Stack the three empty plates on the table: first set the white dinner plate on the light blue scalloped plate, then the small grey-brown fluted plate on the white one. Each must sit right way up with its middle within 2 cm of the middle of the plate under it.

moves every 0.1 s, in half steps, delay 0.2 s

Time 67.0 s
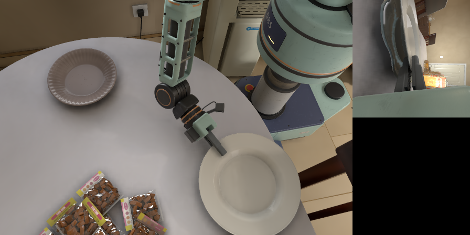C564 R540687307563524426516403482003e520589394

hold
R500498500500500500500
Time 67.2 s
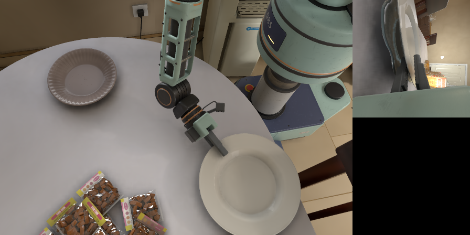C564 R541687307563525427517403481018e520589393

R498502501512500508500
R497504503522500519500
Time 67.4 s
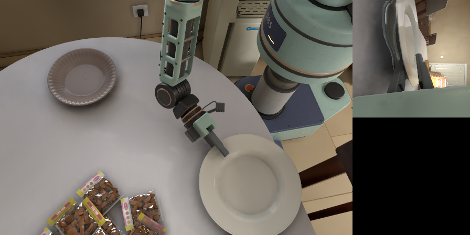C564 R541687307563525427516403481018e520589394

R496506506531500527500
R493508511535500530500
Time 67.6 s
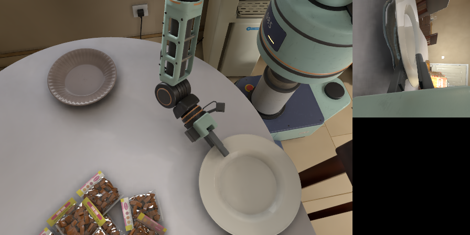C564 R540687307563529427519404478018e520588393

R487506516534500528500
R481504522529500526500
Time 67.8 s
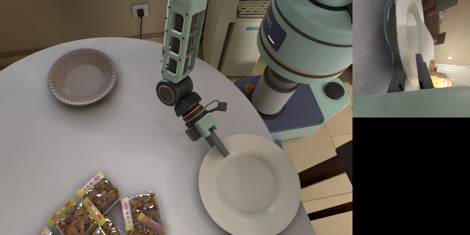C564 R540687308561537430524407472018e522582391

R475500531522500519500
R471500536516500513500
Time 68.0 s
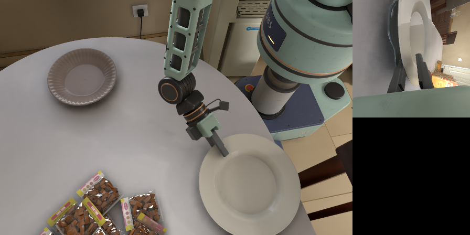C564 R539688309557549434532413463018e525575388

R463500544509500507500
R458494548503500503508
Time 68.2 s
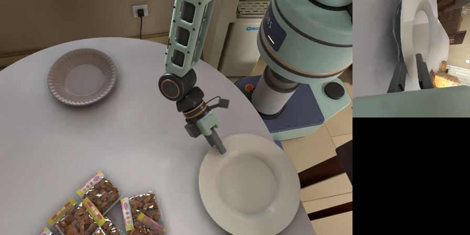C564 R537689311553559439538419455018e528570386

R455474551
R452450554498504501500
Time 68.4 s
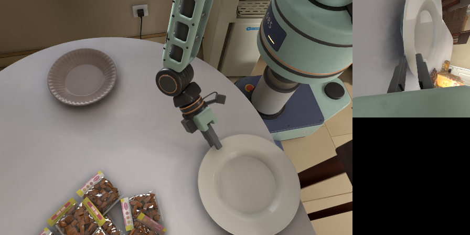C564 R534689315552561440540421453018e528568387

R441440565498512501500
R427444579496524500500
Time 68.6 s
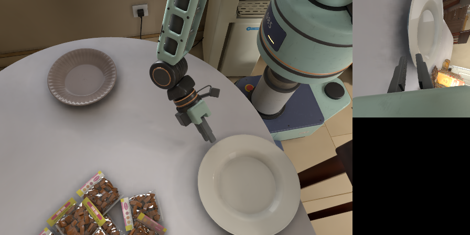C564 R530687320551561440540421453018e528567389

R413462592493534498500
R406478597489540498500
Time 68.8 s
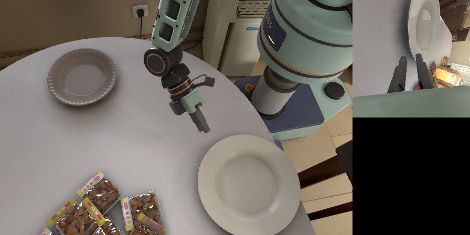C564 R525681325549561438538421452018e528563394

R403488600489544498500
R401494601489544498500e484504600
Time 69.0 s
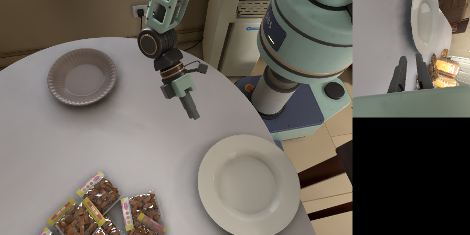C564 R519678331544560433534420451018e527560401

R399494602489546500500e488506594
R400494604489546500500
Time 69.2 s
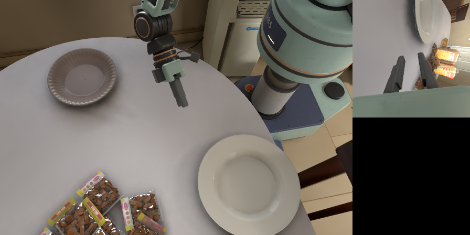C564 R509677342533557425526418449026e525560411

R400492604489546500500
R401492605489546500500
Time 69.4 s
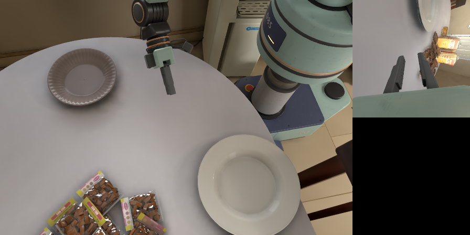C564 R502677348526555420521416449026e524560419

R401492605489546500500
R399492606489546500500
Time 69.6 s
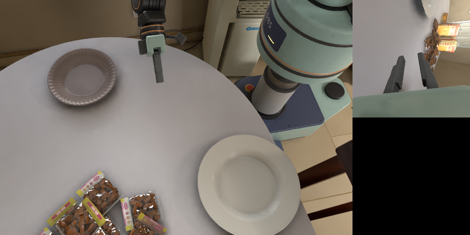C564 R492676359512552415512414450026e524561427

R397492607489546500500
R398492609489546498500e504520569
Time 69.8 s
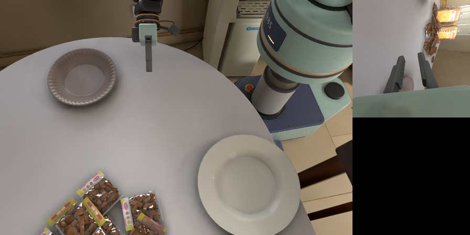C564 R483676368500549413505413451026e523562434

R399492608487546499500e505522564
R400494610487546500500
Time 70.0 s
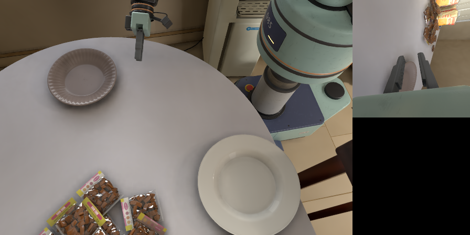C564 R474675377488546412498411454026e524563441

R399502606489546500500
R400516597491544499500
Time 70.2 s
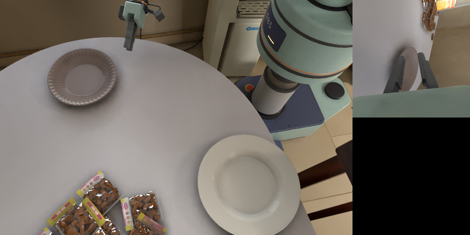C564 R468674384480544412493410457026e524565447

R417540563493534498500
R439564525494522500500
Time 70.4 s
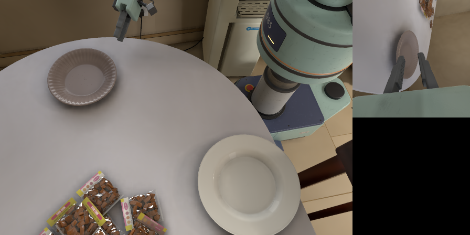C564 R457675396465540415486408462026e524568452

R464566496
R480554486
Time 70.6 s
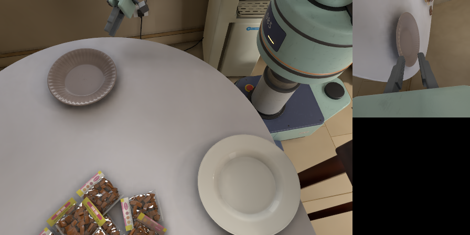C564 R451677401459539418483408465026e524572456

R495530487
hold
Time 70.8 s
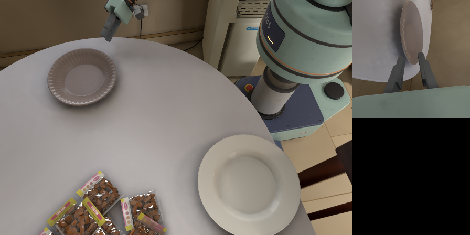C564 R447683402455537419481407467026e522579456

R500504500
hold
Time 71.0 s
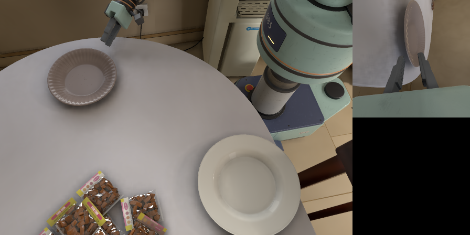C564 R447687399455537419482407468026e521583455

R500498504
hold
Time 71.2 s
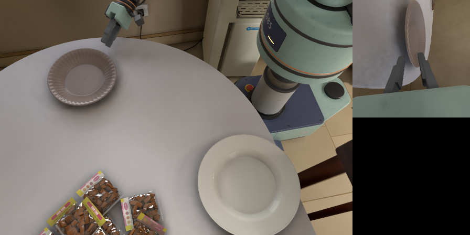C564 R446687399455537419482407468026e521583455

hold
R500500494
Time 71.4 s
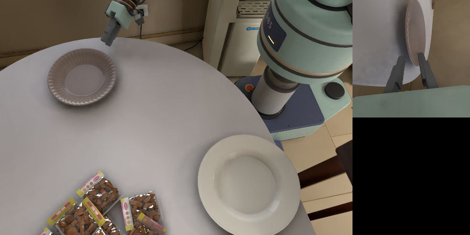C564 R446687400454537419482407468026e521583456

R498500490
R498500490
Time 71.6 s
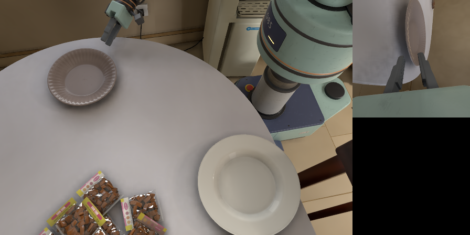C564 R446687401454537419482407468026e521583456

hold
hold
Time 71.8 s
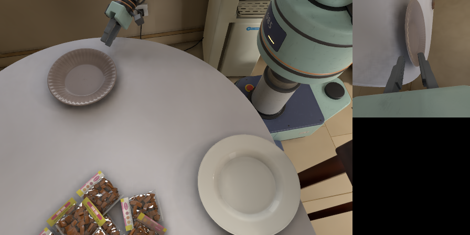C564 R446687400455537419482407468026e521583456

hold
R497506493
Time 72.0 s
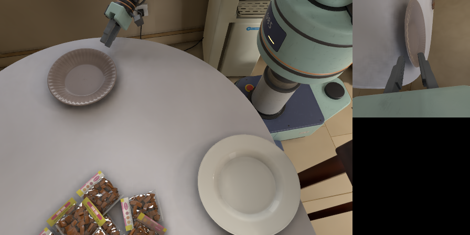C564 R446687399455537419482407468026e521583455

R493512486
R486518475
